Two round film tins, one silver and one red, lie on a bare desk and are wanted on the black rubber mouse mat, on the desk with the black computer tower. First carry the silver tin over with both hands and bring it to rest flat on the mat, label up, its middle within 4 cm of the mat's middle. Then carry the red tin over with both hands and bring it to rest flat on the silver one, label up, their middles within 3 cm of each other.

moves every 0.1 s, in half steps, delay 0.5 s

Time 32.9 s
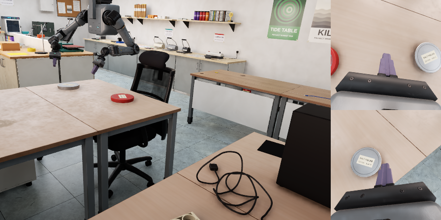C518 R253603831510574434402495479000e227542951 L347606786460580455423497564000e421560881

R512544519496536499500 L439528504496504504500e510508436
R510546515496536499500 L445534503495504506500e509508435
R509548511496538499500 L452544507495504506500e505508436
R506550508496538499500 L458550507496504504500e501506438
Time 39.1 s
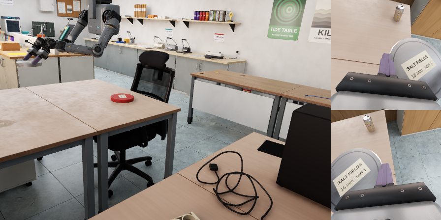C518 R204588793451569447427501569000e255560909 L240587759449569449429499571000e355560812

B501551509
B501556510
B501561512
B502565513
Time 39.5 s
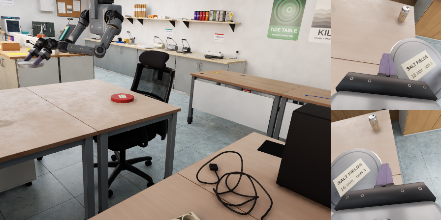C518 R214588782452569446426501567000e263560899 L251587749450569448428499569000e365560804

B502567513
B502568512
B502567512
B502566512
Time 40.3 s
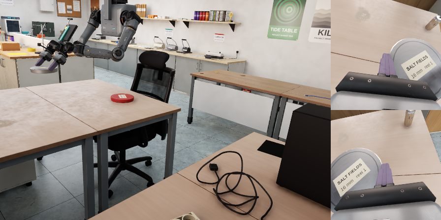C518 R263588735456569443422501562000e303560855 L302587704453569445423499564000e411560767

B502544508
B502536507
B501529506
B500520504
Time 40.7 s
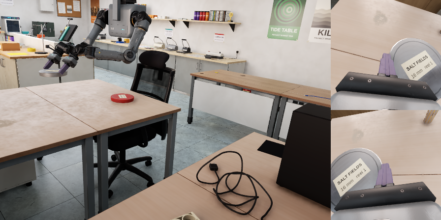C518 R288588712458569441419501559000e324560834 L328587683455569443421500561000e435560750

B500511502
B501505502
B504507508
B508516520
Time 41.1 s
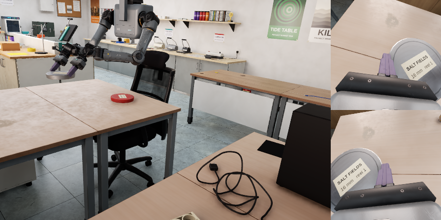C518 R304588699459569441418501557000e337560821 L345587670457569442420499560000e450560740

B512526532
B515536542
B518544551
B519550559
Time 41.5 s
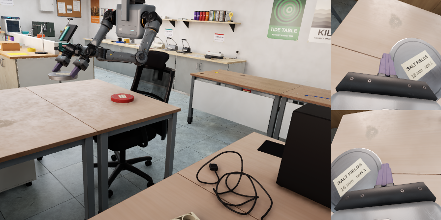C518 R308588695460570440417501556000e340560817 L349587667457569442419499559000e454560737

B518556566
B520559570
B523561572
B524561573
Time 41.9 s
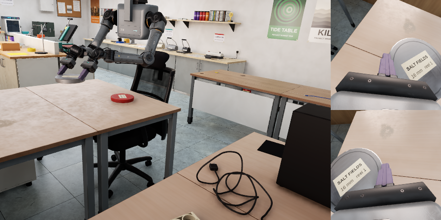C518 R334588667468569436411501546000e351560793 L378587645465569437412499548000e474560727

B524560571
B523557568
B521552563
B519546556
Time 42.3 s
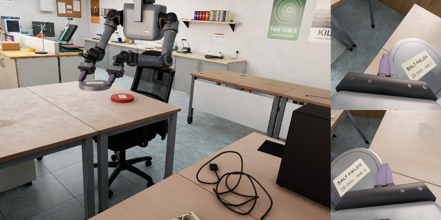C518 R387588629482570430403501526000e376560755 L435587616479569431404499528000e510560717

B517539548
B514531538
B510523528
B506513516
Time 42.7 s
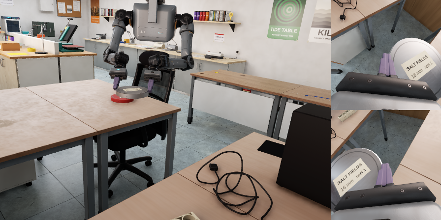C518 R446588601497569428400501505000e408560722 L495587599494569428400499508000e547560714

hold
hold
hold
hold
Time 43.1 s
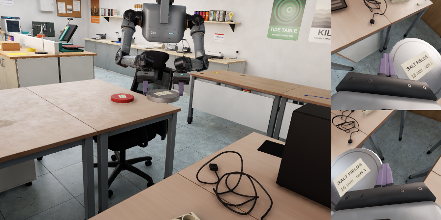C518 R482588591506570428400501492000e430560707 L532587595503569428400499495000e569560716

hold
hold
hold
B503501504
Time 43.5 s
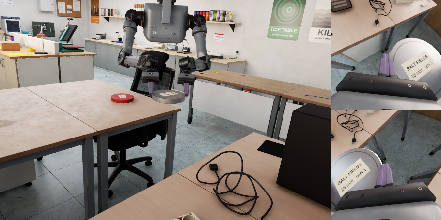C518 R484588591507570428400501492000e431560706 L533587595504569428400499494000e570560716

B511503515
B522506528
B533510541
B541513552
B547516561
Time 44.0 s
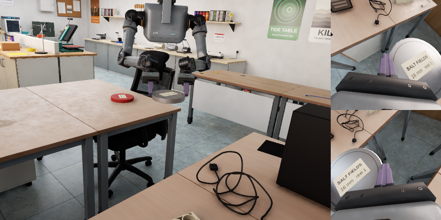C518 R484588591507570428400501491000e432560705 L534587595504569428400499494000e570560716

B552518567
B554522572
B553526573
B552526573
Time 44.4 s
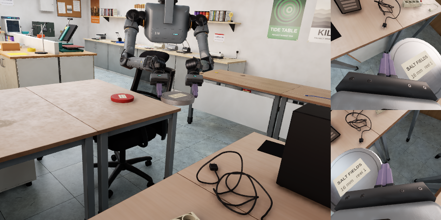C518 R506588580514570429402501481000e445560685 L555587589511569429401499484000e581560712

B551522569
B548517564
B543514556
B534510546
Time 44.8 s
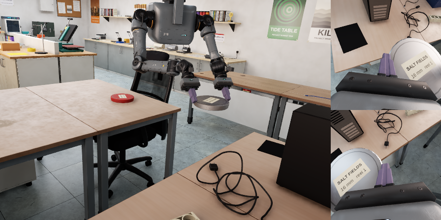C518 R557588564529569434408501461000e476560654 L603587583526569432407499464000e604560710

B515505534
B501502521
B498501508
hold
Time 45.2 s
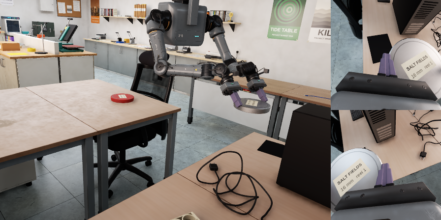C518 R610588560542569441418501443000e510560632 L651587589539569439416499445000e624560712

hold
hold
hold
hold
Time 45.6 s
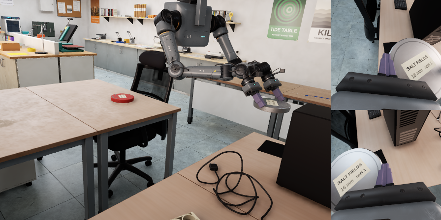C518 R629588565547570446423501436000e520560628 L667588597544569443422499438000e628560717

hold
hold
hold
R518498516e507508507 L480500484e490510496
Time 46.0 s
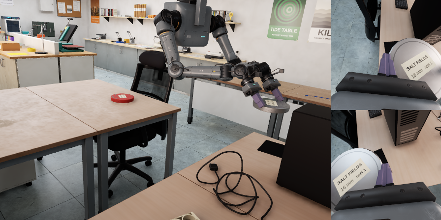C518 R629588565547570445423501436000e520560628 L667587596544569443422499438000e628560716

R518508516e507520507 L480510484e490520496
R518522516e507532507 L478522485e490534496
R518532516e506540505 L478532485e490542496
R518540516e504544507 L478542485e490544496
R519540515e506542508 L478544485e490544496
R519536515e507542507 L478538485e490544496
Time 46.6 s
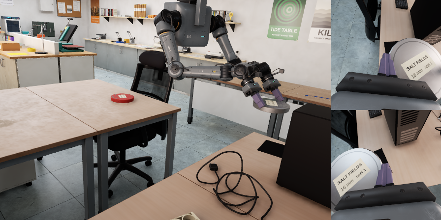C518 R629589564547569445423501436000e520561628 L668588596545569443422499438000e628562716

R518534516e506542505 L480534484e490544496
R518530516e506542505 L480532484e490544496
R518530516e507542507 L478532485e490544496
R519532515e507542507 L478532485e491542497
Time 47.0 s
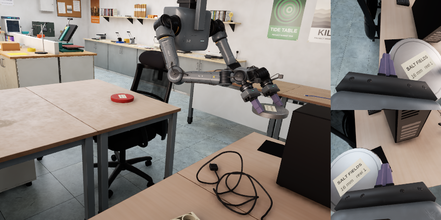C518 R629598564547569445423501436000e520570628 L667598596545569443422499438000e628570716

R518532516e507542507 L480534484e491542497
R518532516e506542505 L480534484e490544496
R518532516e506542505 L478532485e490544496
R519532515e507542507 L478532485e490544496
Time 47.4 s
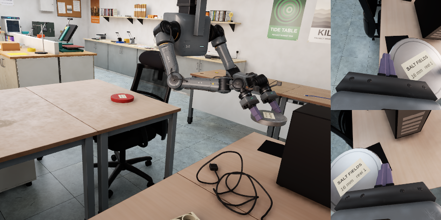C518 R629608565547569445423501436000e520579628 L667607596544569443422499438000e628579716

R520530516e507542507 L480532484e490544496
R520530516e507542507 L480532484e490544496
R518532516e507542507 L478534485e491544497
R518528516e504542507 L478530485e491542497
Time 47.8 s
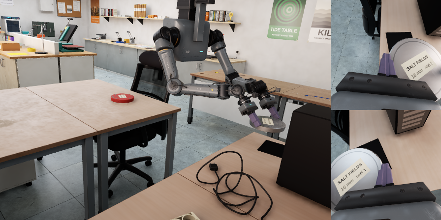C518 R629617565547569445423501436000e520588628 L667616596544569443422499438000e628588716

R518518516e507540507 L478520485e491542495
R519504515e507526507 L480504484e490528493
hold
hold
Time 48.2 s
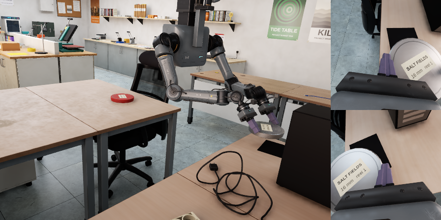C518 R629627564547569445423501436000e520597628 L667626596545569443422499438000e628597716

hold
hold
hold
hold
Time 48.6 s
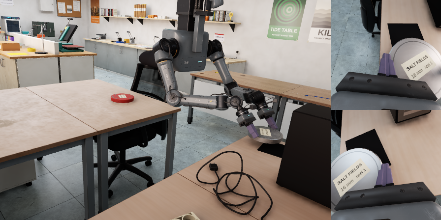C518 R629631565547569445423501436000e520603628 L667630597544569443422499438000e628603716

R530492503 L489496471
R542492487 L501496455
R556490470 L513492436
R564490461 L521490427
R571490454 L527492418
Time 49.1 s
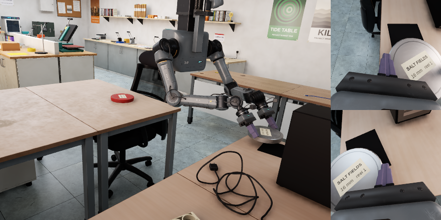C518 R629631564547569445423501436000e520603628 L667630596544569443422499438000e628603716

R575492452 L528494414
R565500462 L519502424
R554510480 L504512440
R538520500 L487522461
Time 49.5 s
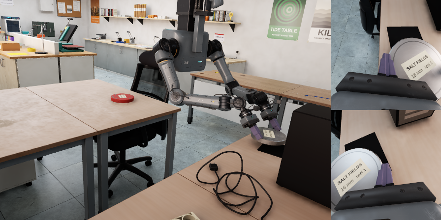C518 R635631557547569445423501436000e529596625 L673630589545569443422500438000e629596706

R529520513501494496500 L479520472
R525514518 L475516477
R526508519 L475510480
R525504518 L474506478
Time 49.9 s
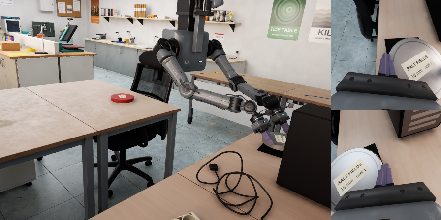C518 R645632544547569445423501436000e544582620 L683632575545569443422500438000e630582691

R525500518 L474504478
R523498519
hold
hold
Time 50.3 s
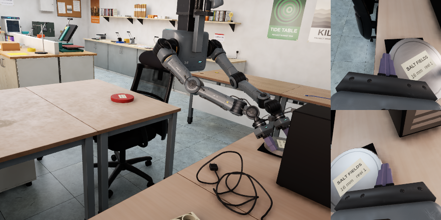C518 R646638542546569445423501436000e548578621 L684638574545569444422500438000e628579687

R512496511 L484494488494508503500
R500496500501494493500 L497494497
R485492489e473526497 L509490511493506502500e509526528
R468488481498498496500 L521488525493504502500e513538542
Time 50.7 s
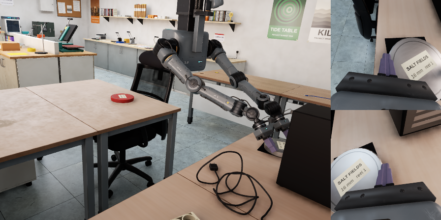C518 R647639542547569445423501436000e548578621 L685639574545569443422500437000e628579687

R455480496498498496500 L511484543494502500500
R447472522497498494500 L488472557494502497500
R442464542497498494500 L468464566494502497500
R442460550497498494500 L463460566494502497500
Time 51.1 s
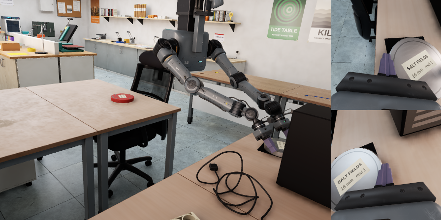C518 R645638541550568446425503434000e545581621 L685638575543568440420498440000e629582690

R445456547496498496500 L464458562493502499500e490548575
R448458544496498496500 L464460559494502500500e485540568
R455466540497500494500 L469466553496502499500e491528557
R464474532498500496500 L477472542497500497500e493520546
